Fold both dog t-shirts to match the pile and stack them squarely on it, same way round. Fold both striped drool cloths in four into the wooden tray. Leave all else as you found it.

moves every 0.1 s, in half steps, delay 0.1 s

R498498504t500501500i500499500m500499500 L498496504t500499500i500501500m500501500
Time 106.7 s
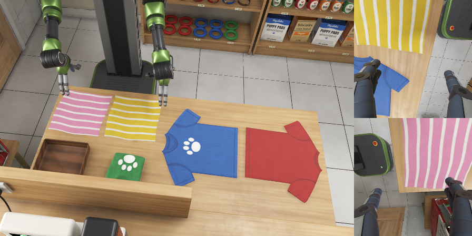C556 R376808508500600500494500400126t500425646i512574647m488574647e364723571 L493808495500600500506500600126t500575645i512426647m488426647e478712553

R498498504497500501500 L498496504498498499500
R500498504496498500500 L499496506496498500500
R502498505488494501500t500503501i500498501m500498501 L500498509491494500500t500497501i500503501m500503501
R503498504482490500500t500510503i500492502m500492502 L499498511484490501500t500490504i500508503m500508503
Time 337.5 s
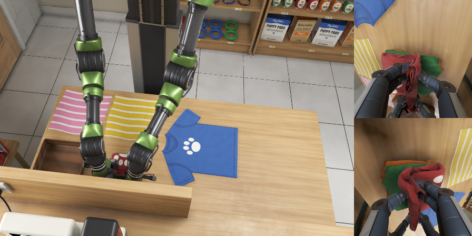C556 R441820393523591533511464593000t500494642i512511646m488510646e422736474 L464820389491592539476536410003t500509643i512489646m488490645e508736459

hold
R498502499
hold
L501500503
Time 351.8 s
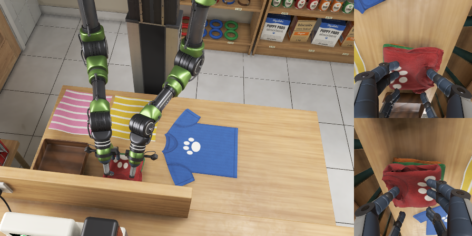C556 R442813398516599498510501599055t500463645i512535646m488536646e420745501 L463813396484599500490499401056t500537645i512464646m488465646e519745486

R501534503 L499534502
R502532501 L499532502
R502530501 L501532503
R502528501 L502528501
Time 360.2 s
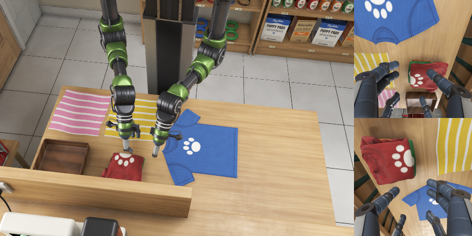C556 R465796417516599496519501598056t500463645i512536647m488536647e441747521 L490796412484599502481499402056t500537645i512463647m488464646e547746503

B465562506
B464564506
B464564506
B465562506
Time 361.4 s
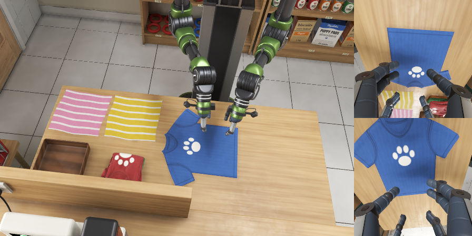C556 R541796444515599497515501599056t500463645i512536647m488536647e511746546 L565796440484599502485499401056t500537645i512463647m488464646e617746532

hold
hold
hold
hold
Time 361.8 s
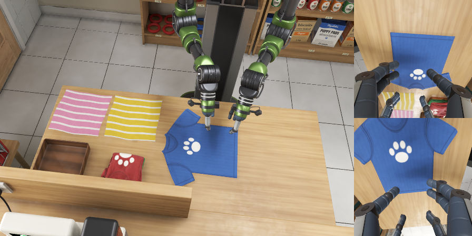C556 R543796445516599497515501599056t500463645i512536647m488536647e514746547 L568796441484599501485499401056t500537645i512463647m488464646e620746533

hold
hold
hold
hold
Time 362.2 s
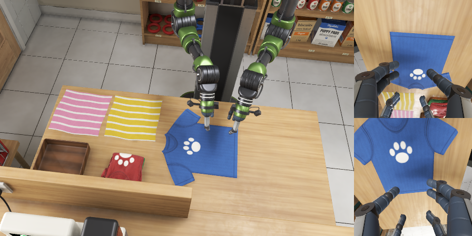C556 R543796445516599497515501599056t500463645i512536647m488536647e514747547 L568796441484599502485499401056t500537645i512463647m488464646e620746534

hold
R499498502 L499498502
R499488502e500490500 L501488503e500490500
R501472503e500474500 L501472503e500474500
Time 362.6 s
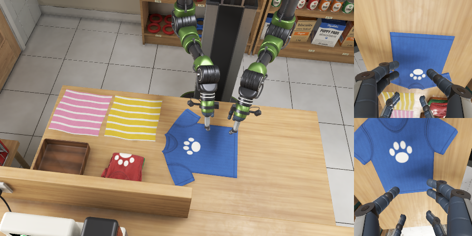C556 R543796445516599497515501599056t500463645i512536647m488536647e514746547 L568796441484599502485499401056t500537645i512463647m488464646e620746534

R501452503e501456498 L501452503e498456499
R501438503e501446498 L501438503e499446497
R501432503e501442498 L499432502e499442497
R501436503e501442498 L499436502e499442497
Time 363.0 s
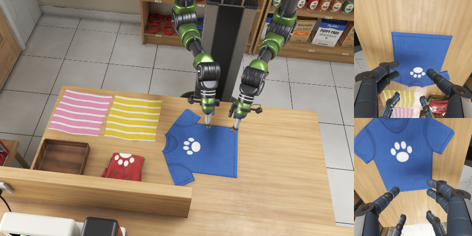C556 R543790445516599497515501599056t500463645i512536647m488536647e514742547 L568790441484599502485499401056t500537645i512463647m488464646e620741534

R499450502e501442498 L499450502e498442499
hold
hold
R501496503
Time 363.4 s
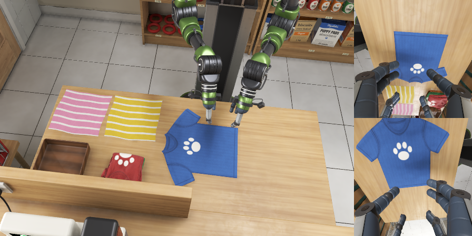C556 R543782445516599497515501599056t500463645i512536647m488536647e514733547 L568782441484599502485499401056t500537645i512463647m488464646e620733534

hold
hold
R499502506 L503502504i500501500
R496508512m500499500 L503508508
R492518523501500503500t500504499i500497499m500496499 L505518512499500497500t500495500i500504500m500503500
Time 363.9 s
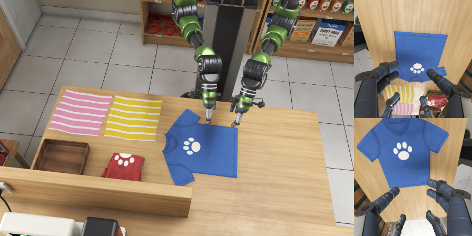C556 R543782445516599497515501599056t500463645i512536647m488536647e514732547 L568782441484599502485499401056t500537645i512464647m488464646e620732534

R487526534500500504500t500502500i500497500m500498500 L507526517500498496500t500497501
R483536545501498507500t500506499i500495499m500495499 L510536523499498493500t500496500i500504499m500504500
R478544554501498507500t500502500i500497500m500498500 L512546529499498493500t500489498i500509498m500509499
R475554564501498507500t500506500i500496500m500495500 L514554534497500492500t500498500i500502500m500501500
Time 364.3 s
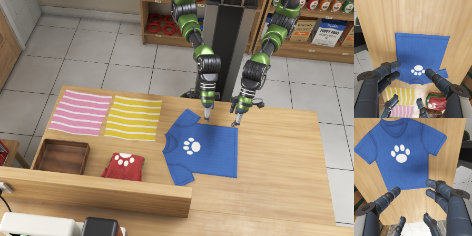C556 R541785449514599497515501599050t500466645i512533646m488533646e513732551 L569785443486599501486499401050t500534646i512467647m488466646e621732535

R473560569503498508500t500501501i500498501m500498501 L514560537497498492500t500493499i500506500m500505500
R470566575502498510500t500505500i500496500m500496500 L516566538498498490500t500502501i500500501m500501501
R469570576502498510500t500501500i500498500m500499500 L517570541500498491500t500500501i500502501m500503501
R468572578502498510500t500504499i500497499m500496499 L518572539500498491500t500497500i500502500m500502500
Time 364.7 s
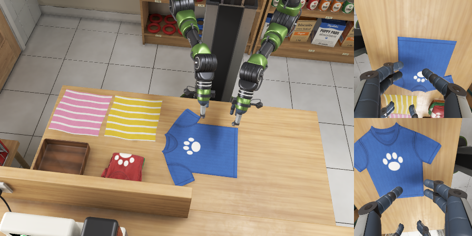C556 R537794458510600498513500599042t500470645i512530647m488529647e511732560 L571794448490600500486499401038t500527645i512473646m488471646e623732539

R469572576502498510500t500499500i500501500m500499500 L518572539498498490500t500498500i500503500m500503500
R470572575502498510500t500503500i500498500m500497500 L518572539498498490500t500494499i500505499m500505499
R472572571t500501501 L516572538498498490500t500499500i500502500m500503500
R474568566501498507500t500505499i500496499m500496499 L516568533t500495499i500504499m500504499
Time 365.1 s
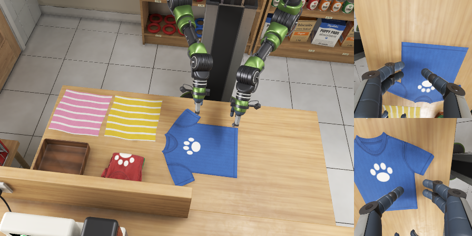C556 R532805470504600499512500599038t500472645i512528646m488527646e508730569 L574805454496600500487500401034t500525645i512475646m488474646e625732542

R475564559t500500501i500498500m500499500 L515564531500498496500t500500501i500501500m500501500
R479556548500498504500t500503499i500498500m500497500 L514558525500500496500t500497500i500502500m500502500
R484550539500500504500t500499501i500499501m500500501 L510550519t500502501i500500501m500500501
R488544527 L509544514499500497500
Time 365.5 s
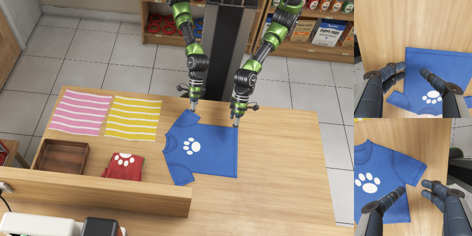C556 R528816479501600500512500599033t500475645i512525646m488524646e506729574 L576816458499600500488500401028t500523645i512478646m488477646e626732542

R492540520m500501500 L506540510t500501500
R493538517 L507538508
R495538513 L505536507
R496536512 L505534507
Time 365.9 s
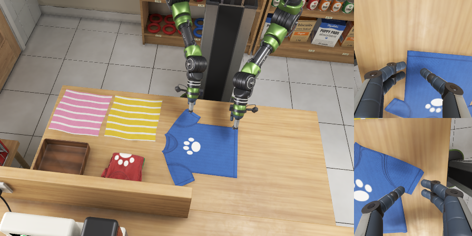C556 R526822483500600500512500599033t500474646i512525647m488524647e506729575 L577822460500600500488500401029t500523645i512477647m488477647e626732542

R496534512 L506534505m500501500
R495530509 L504530505
R496524507 L503526504
R497518505 L503520504
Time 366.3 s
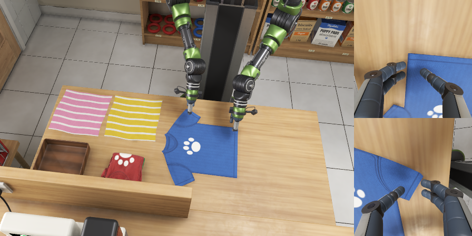C556 R525828484500600500512500599033t500474646i512525647m488524646e506729574 L578828461500600500488500401029t500523645i512477647m488478647e625732541

R498514504 L503514504
hold
hold
hold
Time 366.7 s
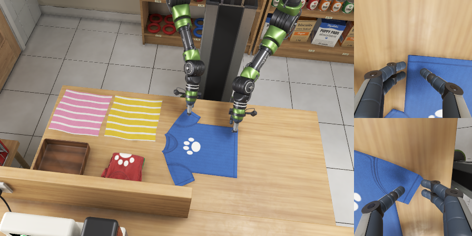C556 R525831485500600500512500599033t500474646i512525647m488524646e507729573 L578831461500600500488500401029t500523645i512477647m488478647e624732540

hold
R501500503 L501502503
R501504503 L501504503
R501508503 L501508503
R501512503 L500510500
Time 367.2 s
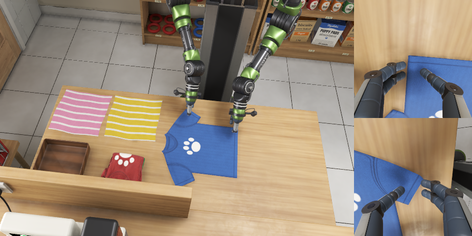C556 R525831485500600500512500599033t500474646i512525647m488524646e507729573 L578831461500600500488500401029t500523645i512477647m488478647e624732540

R503514504 L500514500
R503516504 L500516500
R503516504 L499516502
R503516504 L499516502
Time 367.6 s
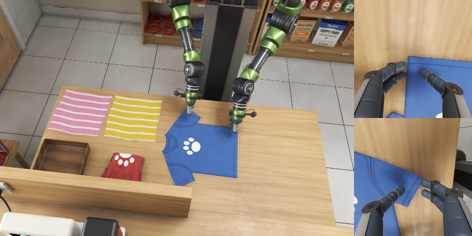C556 R525833485500600500512500599033t500474646i512525647m488524646e507730572 L578833461500600500488500401029t500523645i512477647m488478647e623732539

R504512502 L499512502
R502510501t500503500i500497500m500498500 L502510501i500501500m500501500
R501508498t500509498i500494499m500495499 L501506498t500496499i500504499m500504499
R499506497t500516495i500488497m500488497 L502506496t500497500i500504500m500503500
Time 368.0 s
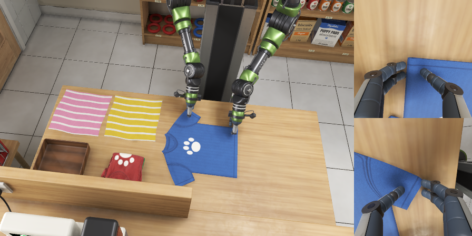C556 R526835485500600500512500599032t500475646i512524647m488524646e507730571 L578835461500600500488500401029t500523645i512477647m488478647e622732537

R500506496t500522491i500483495m500483495 L500506496t500496499i500504499m500504499
R499504493t500518492i500485495m500485495 L501504494t500490496i500508497m500509497
R500502491t500511496i500490497m500490497 L501504494t500483493i500514495m500515495
R499500493t500503501i500495500m500496500 L501502494t500483493i500514495m500514495
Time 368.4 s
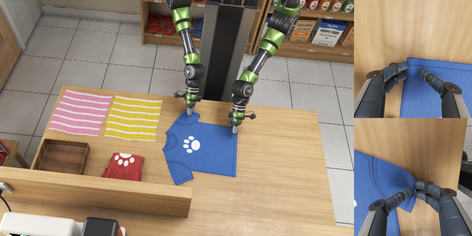C556 R525836484500600500512500599000t500495639i512509643m488509642e508730569 L578836460500600500488500401018t500518643i512483646m488483646e622732536

R499498493t500501502i500497500m500498501 L499500493t500488496i500511497m500510497
R499498493t500503500i500495499m500496500 L499500493t500492498i500508498m500507498
R498500490 L499500493m500508498
R498500490t500504499i500494499m500495499 L499500493t500491497i500508497m500509497
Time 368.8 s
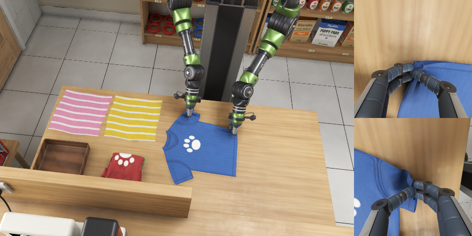C556 R525836483500600500512500599000t500495641i512509644m488508644e508730568 L578836459500600500488500401000t500506640i512493643m488493643e621732535

R498502490t500505498i500493498m500494498 L499500493i500509497
R499502493t500508497i500491497m500492497 L499500493t500490495i500510496m500510496
R499502493t500511495i500489496m500490496 L499500493t500490495
R499502493 L497500492
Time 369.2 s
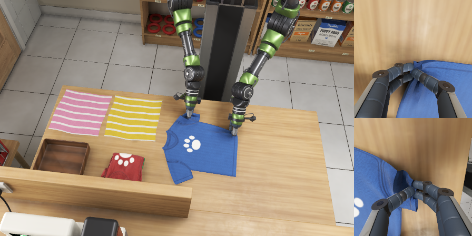C556 R525836481500600500512500599000t500495641i512509644m488507644e509731567 L578836458500600500488500401000t500505641i512493644m488493644e620732534

R499502493i500488495m500490495 L498500490i500511496
R499504493t500511494m500489495
R498504495 L501500494
Lt500489495m500510496
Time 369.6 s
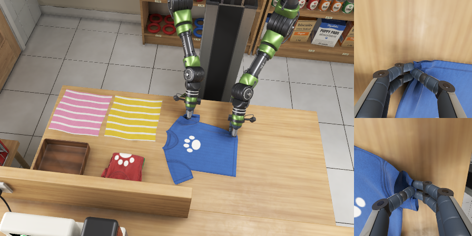C556 R525836480500600500512500599000t500496641i512509645m488507644e509731566 L578836456500600500488500401000t500505641i512493644m488494644e619732533

hold
hold
Li500511495m500511495
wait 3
R500496500
R499488497 L500498500
R499476493497500501500 L500496500
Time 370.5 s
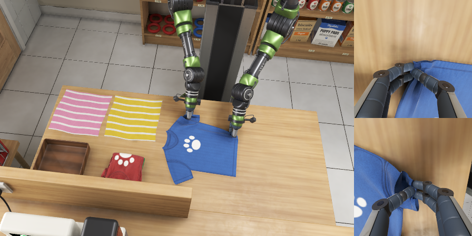C556 R525836480500600500512500599000t500496641i512508645m488507644e509731566 L578836456500600500488500401000t500505641i512493644m488494644e619732533

R499464488496500500500 L500492500
R500456487 L500488500
R498452487496500500500 L500486500t500488494
R499450486493500501500 L501482503
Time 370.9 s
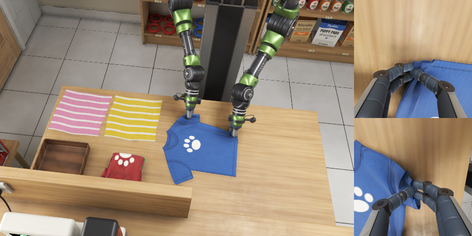C556 R525832478500600498512502599000t500496641i512508645m488507644e509731567 L578836455500600500488500401000t500505641i512493644m488494644e620732533

R499448484493500501500 L503478504497500501500
R501446480492500503500 L503472506
R503444481492500503500 L505468507495500502500
R503444481492500503500 L507468508493500501500
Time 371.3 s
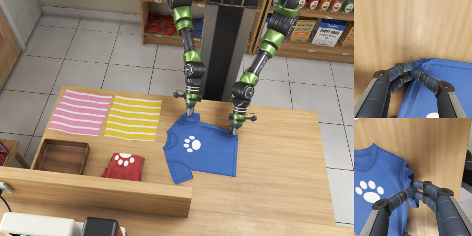C556 R524824475500600495512505599000t500496641i512508645m488507644e508730570 L578833456500600499488499401000t500505641i512493644m488494644e621732535

R503448481493500501500i500488495 L507468508493500501500
R504456484493500501500 L507472508
R504468488 L505478507496500500500
R503480495
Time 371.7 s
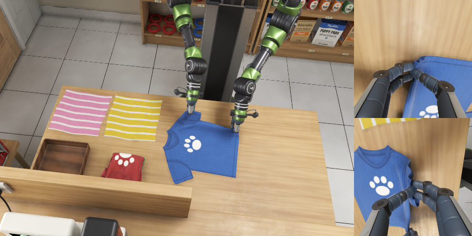C556 R525816472499600491512509599000t500496641i512508645m488507644e508730572 L579828457500600496488496401000t500505641i512493644m488494644e624732540

hold
R500496500
hold
hold
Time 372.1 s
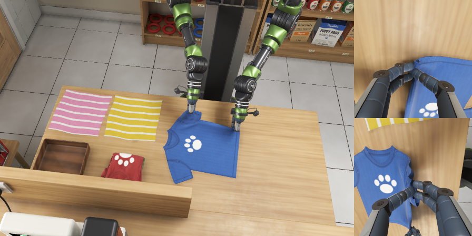C556 R525814471499599490512510599000t500496641i512508645m488507644e508729572 L579826457500600495488495401000t500505641i512493644m488494644e625732541

R503494504498500499500 L503494504
R505488507 L505490507
R512476511496500500500 L511480513497500501500
R517466516 L517470520
R523454521493500501500 L523458526495500502500
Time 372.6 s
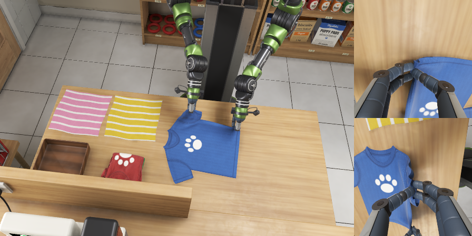C556 R526812471499599489512511599000t500496641i512508645m488507644e507729573 L580825458499600495488495401000t500505641i512493644m488494644e626732542

R526442523493500501500 L529450531495500502500
R530434529490500502500 L531442535493500501500
R533426528490500502500 L534436538493500501500
R533422531488500501500 L536430539491500500500
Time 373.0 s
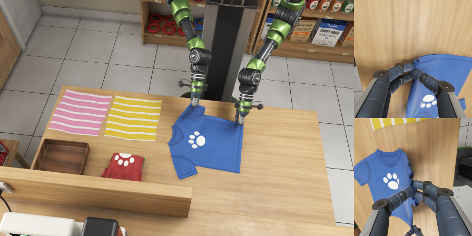C556 R529805474498599486512515598000t500496641i512508645m488507644e503728577 L583818462499600492488492401000t500505641i512493644m488494644e631731550

R533420531488500501500 L535428541491500500500
R532418533488500501500 L534426538491500500500
R532418530487500502500 L531428539493500501500
R528422528487500502500 L529430535493500501500
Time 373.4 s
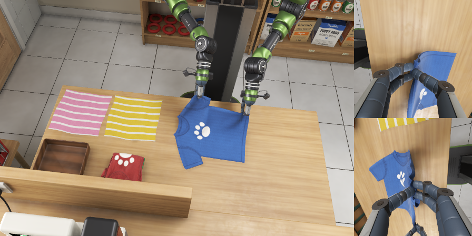C556 R534793479498598479512521597000t500496641i512508645m488507644e496725581 L589808467499599487488487402000t500505641i512493644m488494644e638728560

R524426526487500502500 L525432534492500503500
R521430525488500501500 L522434532490500502500
R517432523488500501500 L518436530490500502500
R516432522487500500500 L516436529491500500500
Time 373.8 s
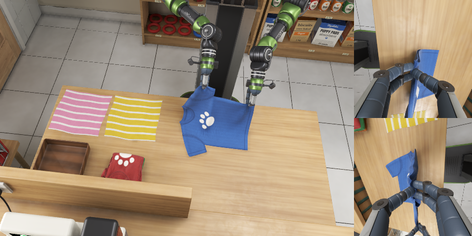C556 R538781483497596473511527596000t500496641i512508645m488507644e488723581 L593797473498599483488483402000t500505641i512493644m488494644e644725568

R514432521486500501500 L515434528491500500500
R514430521486500501500 L515432528491500500500
R512432520485500503500 L515432528490500502500
R513432518485500503500 L514432525490500502500
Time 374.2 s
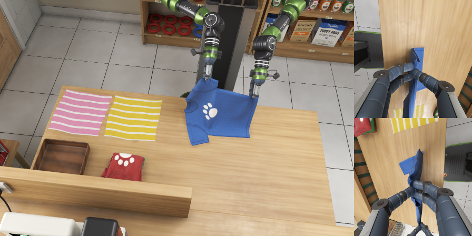C556 R541770486496594466511534593000t500496641i512508645m488507644e482722580 L595787477498598478488478403000t500505641i512493644m488494644e650721574

R511434517483500502500 L514434525490500502500
R511436517483500502500 L510436523490500502500
R508438515484500501500 L509438521490500502500
R507442513486500501500 L507442517490500502500
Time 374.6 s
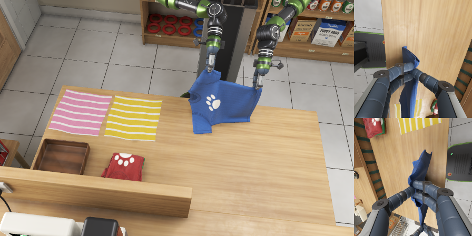C556 R542760489495591458510542590000t500496641i512508645m488507644e476720576 L597777481497596473489473404000t500505641i512493644m488494644e656717577

R503446511486500501500 L506446514490500502500
R503450508485500503500 L503450511490500502500
R502452505485500503500 L502452510490500502500
R502452505483500502500 L501454507491500500500
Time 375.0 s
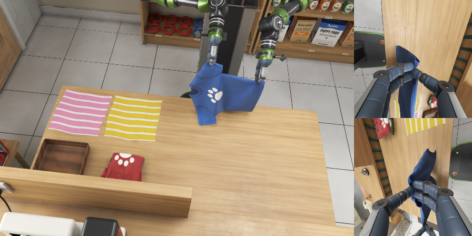C556 R543751490494587451510549586000t500496641i512508645m488507644e472720572 L598768483496595468489468406000t500505641i512493644m488494644e663713578

R500454504483500502500 L501454507491500500500
R500456504483500502500 L501456507490498502500
R500458504483500502500 L502458505488500501500
R501462503486500501500 L502462505490500502500
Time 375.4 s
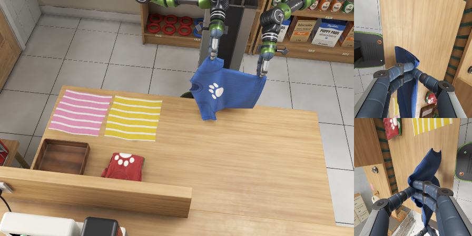C556 R543744491494582443509557582000t500496641i512508645m488507644e469719568 L598761484495593463489463408000t500505641i512493644m488494644e668711577

R501466503487500502500 L500468504491500500500
R501474503490500502500i500488495 L501474503
R501482503493500501500 L499482502496500500500
hold
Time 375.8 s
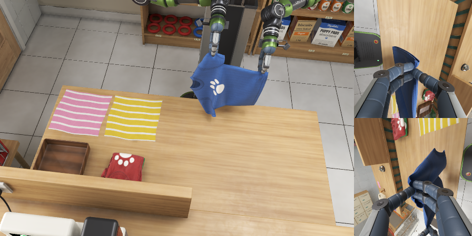C556 R543739491493578438509563577000t500496641i512508645m488506644e468719565 L598756485495591459489459410000t500505641i512493644m488494644e672710574

Rt500512494
hold
hold
hold
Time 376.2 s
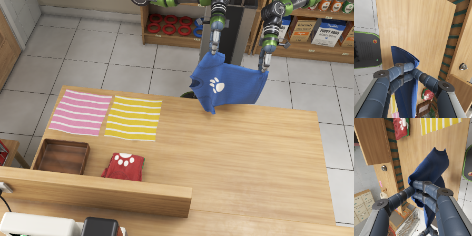C556 R544737491493577436509564576000t500496641i512508645m488506644e467719564 L598754485495591458489458410000t500505641i512493644m488494644e673709574

R500498500
hold
hold
hold
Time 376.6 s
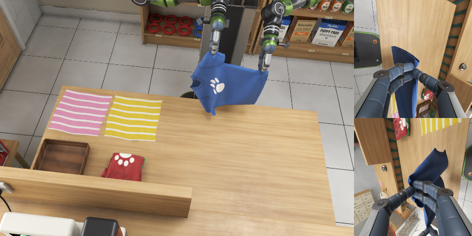C556 R544737491493577436509564576000t500496641i512508645m488507644e467719564 L598754485495591458489458410000t500505641i512493644m488494644e673709574

hold
hold
hold
hold
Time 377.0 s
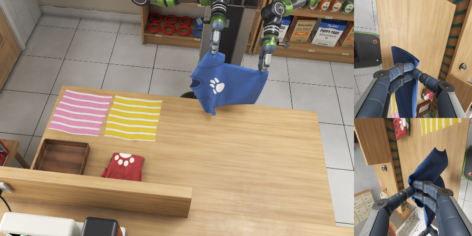C556 R544737491493577436509564576000t500496641i512508645m488507644e467719564 L598754485495591458489458410000t500505641i512493644m488494644e673709574

hold
hold
R497502496 L499500497
R497506494504500500500 L498504495503500499500
R494512486509500500500 L496510486504500500500
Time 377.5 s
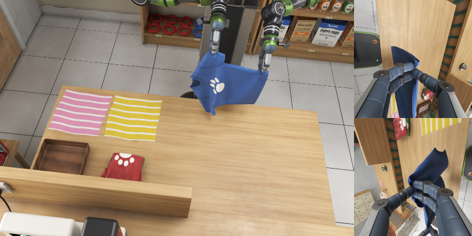C556 R544737491493577436509564576000t500496641i512508645m488507644e467719564 L598754484495591458489458410000t500505641i512493644m488494644e673709574

R493516478513500498500 L495516479507500499500
R491520470517500498500 L493520471510500498500
R490524468520500497500 L491524466512500499500
R488528462522500498500 L490528463512500499500
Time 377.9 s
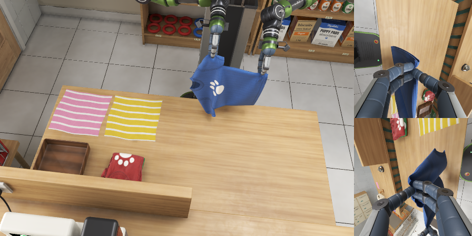C556 R543740488493580441509560580000t500496641i512508645m488507644e470720569 L598756482496592461489461409000t500505641i512493644m488494644e667712577

R489530460522500496500 L489530460513500500500
R488530458522500496500 L490530459513500498500
R488530458520500497500 L490530459512500499500
R489530456520500497500 L492530460512500499500
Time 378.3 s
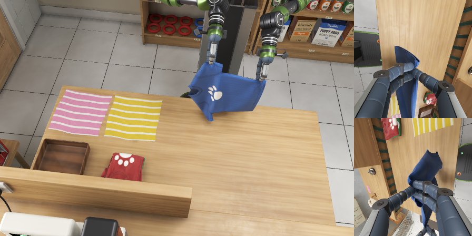C556 R541744483494587451510549586000t500496641i512508645m488507644e479722577 L596761476496594467489467406000t500505641i512493644m488494644e655717577

R488532455519500499500 L491532461512500499500
R488534453520500497500 L490536459510500498500
R486538450520500497500 L489538456510500498500
R485542447520500497500 L488542453510500498500
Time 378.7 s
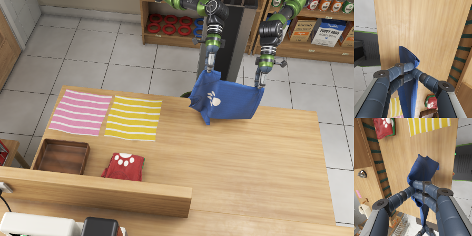C556 R539750476495592461511540591000t500496641i512508645m488507644e490725578 L595766470497596473489473404000t500505641i512493644m488494644e647722573

R484544444520500497500 L488544453510500498500
R485544442520500497500 L487544452512500499500
R485544442519500499500 L488544453510500498500
R487542448517500498500 L489542456510500498500
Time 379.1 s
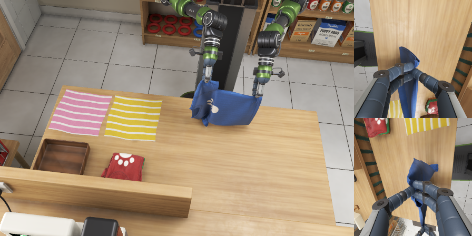C556 R537756468497596471511529595000t500496641i512508645m488507644e500728574 L593773463497598479488478403000t500505641i512493644m488494644e640726567

R487540452517500498500 L490540459510500498500
R488534458514500499500 L489534465
R490530463513500498500 L491528470507500499500
R492522473 L493522478
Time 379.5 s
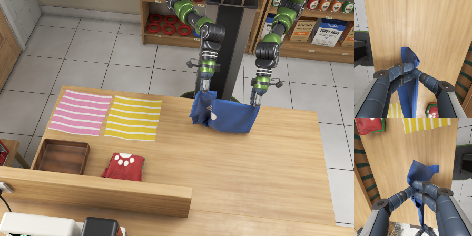C556 R535763460498598480512520597000t500496641i512508645m488507644e507731566 L591779456498599484488484402000t500505641i512493644m488494644e634729559

R494516481505500498500 L497516485
L497508492
hold
hold
